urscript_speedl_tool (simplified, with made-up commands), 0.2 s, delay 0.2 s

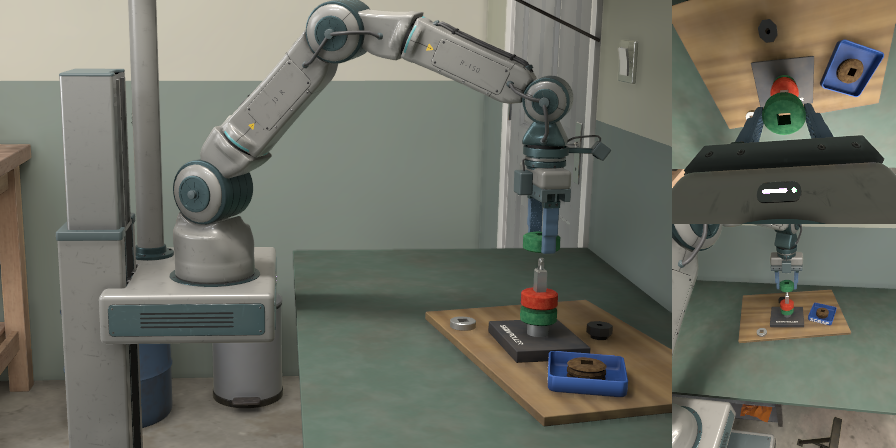R 328 360 1513, 0 100 0, 13 0 -99, 57. Base. Camera 549, 0 22 98, 100 0 0

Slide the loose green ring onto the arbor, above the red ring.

speedl(in_tool([0.000, 0.000, 0.021, 0.00, 0.00, 0.00]), a=5)
rq_move(135)
set_base([0.000, 0.000, 0.00])
